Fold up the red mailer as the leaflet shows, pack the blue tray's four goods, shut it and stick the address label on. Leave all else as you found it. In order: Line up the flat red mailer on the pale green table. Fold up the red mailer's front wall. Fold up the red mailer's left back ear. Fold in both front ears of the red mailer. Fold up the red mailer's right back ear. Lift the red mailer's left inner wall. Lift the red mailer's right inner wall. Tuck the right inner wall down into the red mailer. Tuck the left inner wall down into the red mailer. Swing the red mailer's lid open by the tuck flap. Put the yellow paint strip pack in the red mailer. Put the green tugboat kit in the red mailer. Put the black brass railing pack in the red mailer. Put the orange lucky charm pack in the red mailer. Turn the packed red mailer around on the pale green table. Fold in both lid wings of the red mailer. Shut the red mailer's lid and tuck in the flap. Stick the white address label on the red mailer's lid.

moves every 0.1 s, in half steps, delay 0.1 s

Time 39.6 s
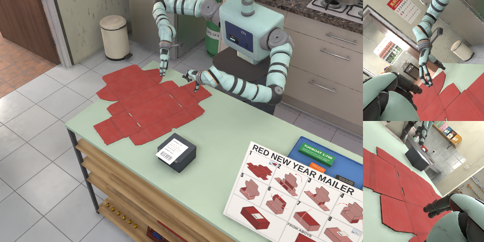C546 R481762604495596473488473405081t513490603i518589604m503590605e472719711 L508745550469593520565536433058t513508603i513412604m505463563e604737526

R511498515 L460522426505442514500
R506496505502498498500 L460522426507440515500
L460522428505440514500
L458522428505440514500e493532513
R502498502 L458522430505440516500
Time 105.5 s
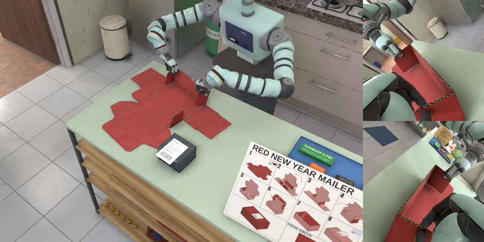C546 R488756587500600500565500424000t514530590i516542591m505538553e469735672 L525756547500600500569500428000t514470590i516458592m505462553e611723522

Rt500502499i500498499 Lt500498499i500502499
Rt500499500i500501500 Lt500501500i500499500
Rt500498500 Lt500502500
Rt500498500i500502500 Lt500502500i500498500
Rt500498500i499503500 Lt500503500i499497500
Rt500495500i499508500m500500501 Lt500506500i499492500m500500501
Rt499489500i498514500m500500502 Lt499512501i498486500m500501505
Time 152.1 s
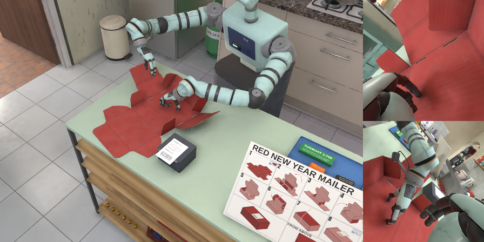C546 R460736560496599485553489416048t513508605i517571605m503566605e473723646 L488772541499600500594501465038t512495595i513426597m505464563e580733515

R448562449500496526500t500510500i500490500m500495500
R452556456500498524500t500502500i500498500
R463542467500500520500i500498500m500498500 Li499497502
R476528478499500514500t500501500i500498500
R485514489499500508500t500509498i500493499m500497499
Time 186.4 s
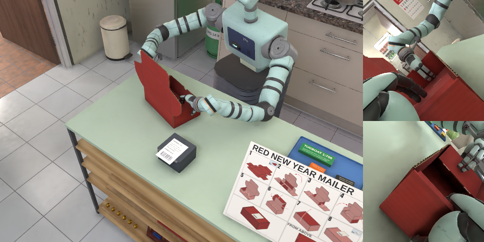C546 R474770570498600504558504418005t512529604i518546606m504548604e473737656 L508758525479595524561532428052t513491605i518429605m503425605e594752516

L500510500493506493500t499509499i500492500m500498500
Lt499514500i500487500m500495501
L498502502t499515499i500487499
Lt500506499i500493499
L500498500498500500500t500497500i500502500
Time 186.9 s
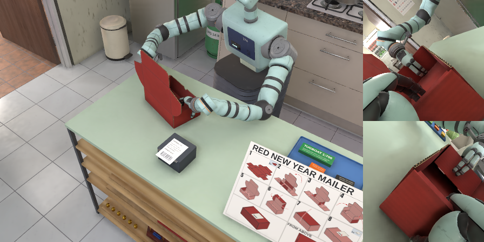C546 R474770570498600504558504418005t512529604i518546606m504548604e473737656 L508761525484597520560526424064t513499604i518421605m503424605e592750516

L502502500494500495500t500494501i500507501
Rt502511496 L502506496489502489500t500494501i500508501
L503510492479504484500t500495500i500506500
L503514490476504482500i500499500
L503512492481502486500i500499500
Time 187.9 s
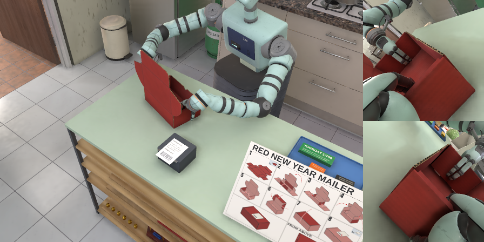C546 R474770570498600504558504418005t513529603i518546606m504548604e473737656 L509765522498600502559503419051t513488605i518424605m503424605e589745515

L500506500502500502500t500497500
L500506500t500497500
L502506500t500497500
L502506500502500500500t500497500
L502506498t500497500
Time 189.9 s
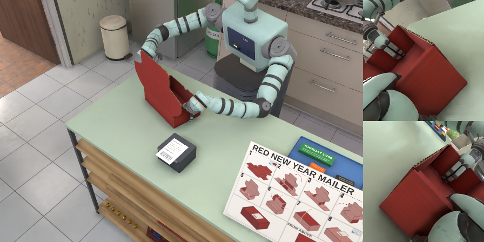C546 R474770570498600504558504418005t513529604i518546606m504548604e473737656 L510770521502600497559496419035t513472605i518424605m503424605e589746515

L500498502489500491500t500497500
L500500500493500493500t500496500
Lt501487495i500511500m500506500
Lt504473485i499522498m500513499
Lt506464475i499531495m500518497
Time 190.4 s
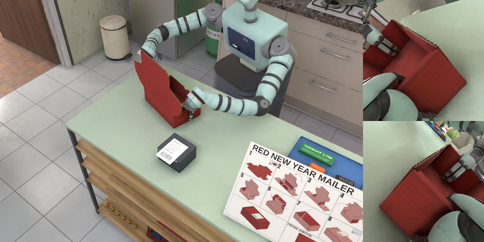C546 R474770570498600504558504418005t513529604i518546606m504548604e473737656 L510769521507599490559488420031t513468604i518425605m503424605e587743515

L502502502
Lt505465477i500527494m500513498
Lt505465477m500506499
hold
L497500506500500500500t504471482i500513496m500502499
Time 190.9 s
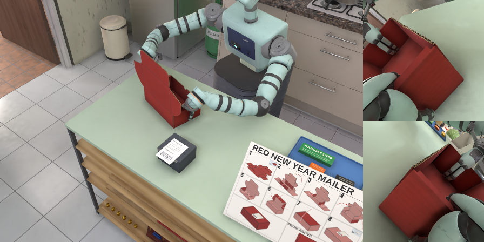C546 R474770570498600504558504418005t513528604i518545605m504547604e473737656 L510769520508599489559486420008t513461602i518442604m503441603e587743515

L497500508504500502500t501489494i500504499m500501500
L497500508509500507500t500501499i500499500m500499500
L497500506515500511500t500502499i500498500m500498500
L500500502517500514500t500504501i500496501m500498502
L502502500517500514500t500503501i500497501m500501502
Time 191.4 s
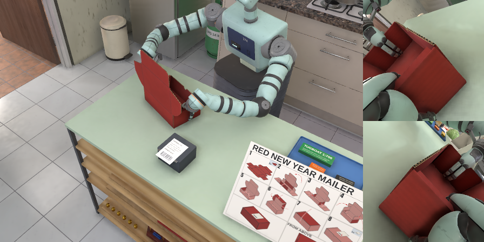C546 R474770570498600504558504418005t513528604i518545605m504547604e473737656 L510769521502600496560496420017t513469604i518440605m503439603e589745515

L502502498515500511500t500502501m500502502
L504502496513500509500m500503501
L505504494513500509500m500504500
L505504492513500509500m500505500
L507506493513500509500m500505500
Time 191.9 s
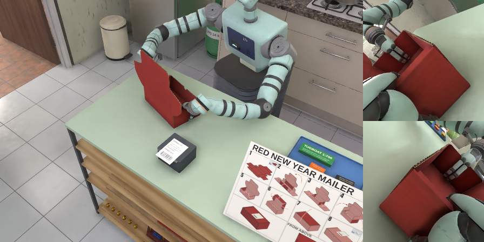C546 R474770570498600504558504418005t513529604i518545605m504548604e473737656 L509769522496600506559507420019t513472605i518438605m503443605e590747515

L507506493507500507500m500505500
R500508502 L505506492500500500500t500498499m500505500
L505506494494500495500m500505500
L504506496492500495500m500505500
Rt501511497m500498500 L502506498491500493500t500493498i500504500m500502499
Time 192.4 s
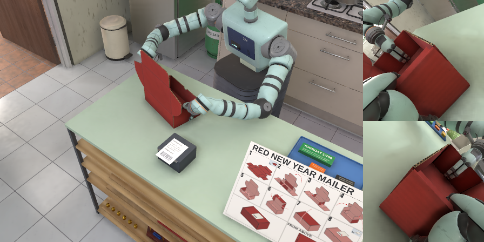C546 R474770570498600504558504419005t513529604i518546606m504548604e473737655 L510769521497600504559505420016t513472605i518438605m503449606e590747515

L502506500489500491500t502478491i499514497m501508496
L500506500487500489500t505466481i499523492m501513493
L500504502485500489500t506464477i499523490m501517491e483494507
L500504502489500491500i500517492m500517491
L500502502493500493500
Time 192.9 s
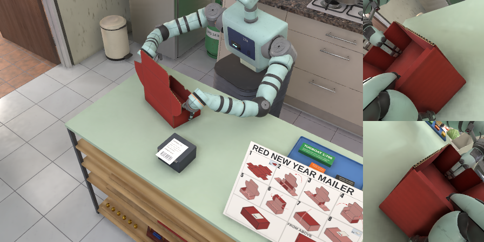C546 R474770570498600504558504418005t513528604i518545605m504547604e473737656 L510769521506599492559490420003t513465603i515450603m505449605e588744515

L500502502494500495500
Li498515493m496517491
hold
L502502502500500500500
Lm503516492
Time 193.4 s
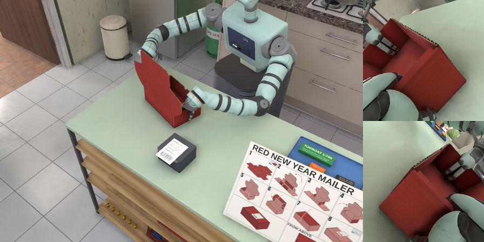C546 R474770570498600504558504418005t513528604i518545605m504547604e473737656 L510769521508599489559486420003t514466603i520450603m500450605e586743515

Lt504467479i497513494m504514494
R500502502500498500500 L500502500504500502500t503473485i498509497m504512495
R498494502500496500500 L500504500509500507500t501479490i499505499m502509497
R498494500 L500506500513498511500t501483493i500503500m500508497
R500494500500498500500 L500508502515498511500t500486494i499502499
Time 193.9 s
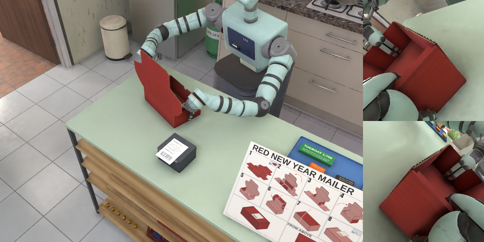C546 R474769570498600504559504419005t513528604i518546606m504547604e473736655 L510769521504600494559493420004t514466603i518449603m504449605e587744515

L502514502513500509500t500487495i499500500
L500520500t500487495i500499500m501506497
L500526500t500487495m501504498
L502530500t500487495
L502530500t500487495i500499500
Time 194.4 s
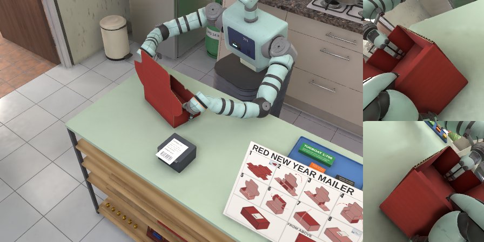C546 R474769570498600504559505420005t513529604i518546606m504547605e473736655 L509770522500600499559500420006t514469604i518449603m504452604e589747516

L502530500t500488496
hold
L502526500
L502518500502500500500
L500510500498500498500
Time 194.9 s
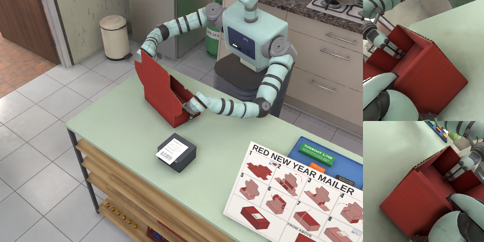C546 R474769570498600504559505420005t513529604i518546606m504547605e473736655 L509770522500600499560499420007t514470604i517448603m504452604e588747516

L500502502i500499500
L500498502498500500500
L500496502t500489496
hold
L502498504
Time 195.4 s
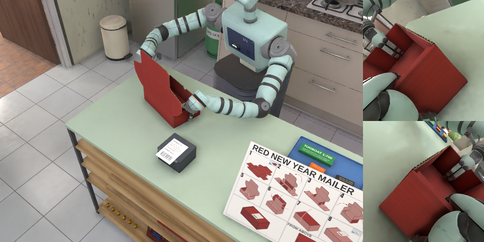C546 R474769570498600504560505420005t513528604i518545605m504547604e473736655 L509770521502600496560496420007t514469604i517447603m504451605e588746515

hold
hold
B497505508
B493514523
B487523538
B482531551
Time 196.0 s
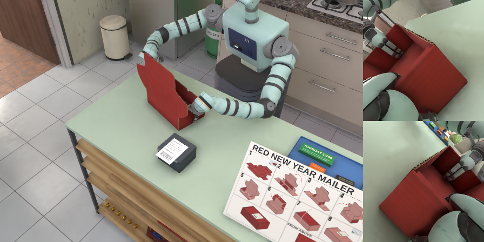C546 R480770563498600503563504423005t513528604i518545605m504547604e476736650 L518770516503600496563495423007t514468604i517447603m504451605e595746513

B479537561
B477539565
B478538564
B480535558
Rt500512496i499492497m500499499 B483529548
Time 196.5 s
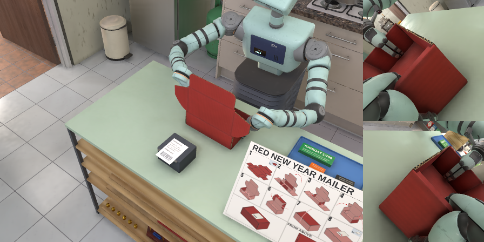C546 R530769527496600503581505441005t513528604i518545605m504547604e503736609 L578770491503600497581497441007t514468604i517447603m504451605e655746509

B489520534
L493498505 B495510517
hold
hold
hold
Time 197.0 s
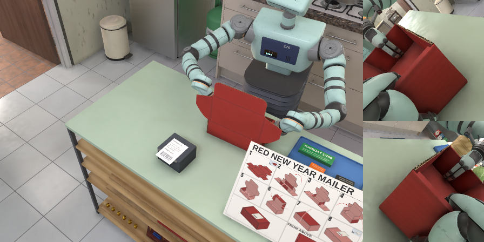C546 R542769520497600503584505446005t512528604i518545606m504547604e511736600 L593770488503600498584496446007t514469604i517447603m504451605e669746510

hold
R504496500 L506496503t500491497
R502500500t502522491i498486494m500496498 L504494502500500500500t500496499m500502499
R498504502t505534481i498477487m500491495 L500492502t500501500m500499500
R498506502498498500500t506538476i499474484m500489493 L498490502t500501500i500499500
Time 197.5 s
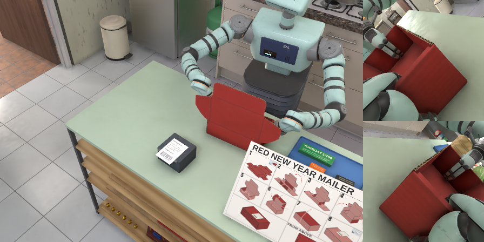C546 R542770520497600503584504446004t511530604i515545605m504547604e511736600 L593769488504600497584496446009t514470604i517447603m504450605e669745510

R498506502t507538476i501473484m500488493 L500488502t500501500i500498500m500498500
Ri499472484 L502484502t500501500i500497501m500498500
Ri498472483m502488494 L502466502502500502500t500503500i500495501m500496500
R498506502m503487493 L500444502504498504500t500512500i500488501m500489500
L500422502503496508500t499518500i500482501m500484500
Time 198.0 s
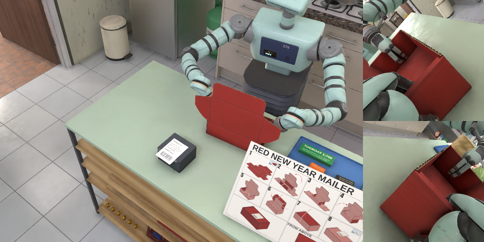C546 R542770520497600502585504447003t512530604i517545605m501546603e512737600 L593763488502600498584497446016t513473605i518443604m504446605e669743509

R498506502 L502408502505490510500t499520500i500479501m500481500
Rm500489494 L504406504505476514500t499520500i500480500m500482500
L505410507506464519500t500519500m500482500
L505414510506456521500t500517499i500491499m500483500e534494497
Rm504487493 L505416510506450523500t500511498e534498499
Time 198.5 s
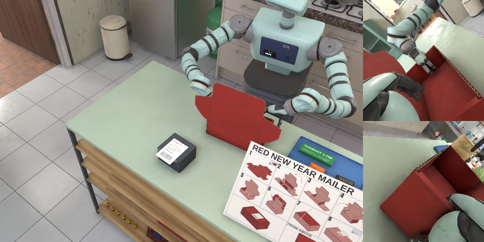C546 R542770520497600502585504447003t512530604i518545605m501546603e512737600 L593739489489599502593511466074t512503605i518415605m504418606e674735506

L501416512506446525500
L497418512504446526500i500499500
L483418513502448526500
L465420511498448526500e484480495
L449422511492448525500e458476494
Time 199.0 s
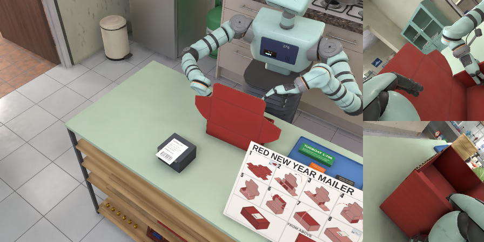C546 R542770519497600502585504447003t512530604i518545605m502546603e512737600 L590717491467594493593534516081t512510603i518411604m504410605e682731505

L439422511490450527500
L433428506490452527500
L430442502488452525500
L428470492488458521500
L429494482488466517500
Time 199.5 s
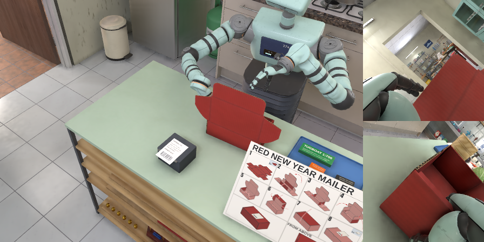C546 R542770519497600502585504447003t512530604i518545606m502546603e512737600 L571698491454581464563558551081t512510603i518411604m504410605e662722505

L443508481489476511500
L463512487491486505500
R498506502500500500500t505538476 L483508492
hold
hold
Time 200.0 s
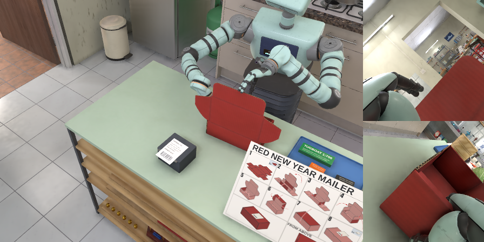C546 R542770519497600502585504447003t512530604i518545606m502546603e512737600 L562700487455577454553564555081t512510603i518411604m504410605e654723507

L500498502
hold
hold
L502498500
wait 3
L500506504500498500500
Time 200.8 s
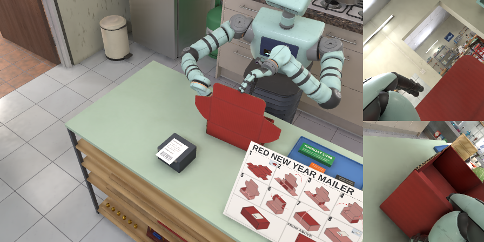C546 R542770519497600502585504447003t512530604i518545606m502546603e512737600 L562700487455577454554564555081t512510603i518411604m504410605e654723507

L501518506
L503526512
L506528519
L514524527500500500500
L517524534500500502500
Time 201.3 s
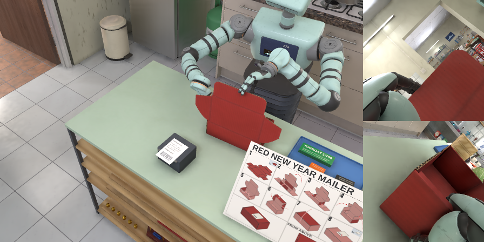C546 R542770519497600502585504447003t512530604i518545606m502546603e512737600 L564705490455576453552565555081t512510603i517406602m504410605e655727507

L513530529496500504500i501507503
R498506502 L510542521491500507500i501511504
Rt504538476i498471482m502486492 L501558508487500513500i501515506
L492570495482500517500i500519508m499503501
Rm501488493 L491576491480500516500i499525510m499507502e537556511
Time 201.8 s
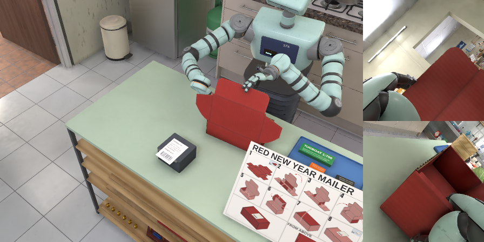C546 R542770520497600502585504447003t511530604i517545606m504546604e512737599 L567712497446564445543577547081t512511603i518397597m504405604e660738508

Rm499492496 L492562495476500520500i499523508m499506501e533548513
Ri499472483m498495498 L494544499476500522500i500516504e525544516
L494536499476500522500m500501500e518540518
Rm499491495 L494534497474500524500i500506501m500499500e514536519
L494532497474500522500i500503501
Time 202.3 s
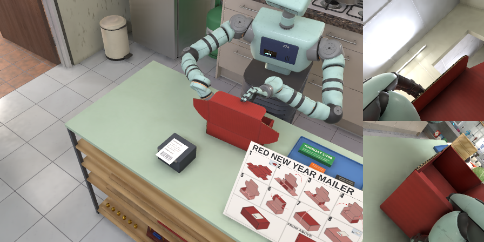C546 R542770520497600502584504447003t512530604i517545606m505546604e512737600 L565726495435534432522594525081t512510603i518420607m503412605e669753514

L494526497480500518500i499500500
Rm500490495 L496520498487500513500i499500500
L496512500491500505500i500500499
Li500498499
Li501497499
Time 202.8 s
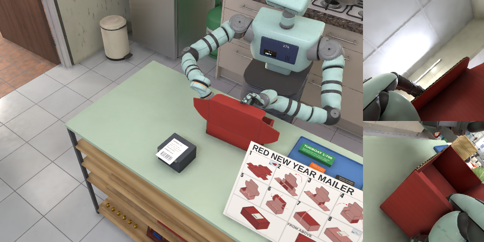C546 R542770520497600502585504447003t512530604i517545606m505546604e512737600 L564729495432518429512598513081t512510603i517418606m503411605e669758516

Li501496499
Li501495498
Li501495498
Li501497499
Li501497499
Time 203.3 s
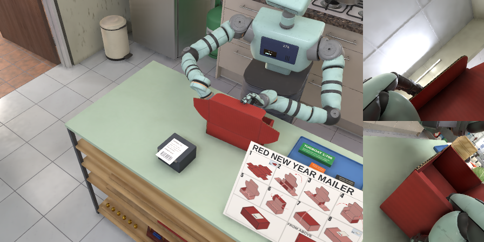C546 R542770520497600502584504447003t512530604i517545606m505546604e512737600 L564729495432519429513598514081t512510603i518413605m503411605e669758516

Rt504536479i499474485m499492496 Li501497499
Rt501517493i500487494m499496498 L502494500504500498500
Rt500499500i499500500m501500500 L504486504507500495500m501501500
R500502502i499501500m501501500 L505474509513500487500
R500500502t500499500i499502500m501502500 L509462513520500482500i500501500
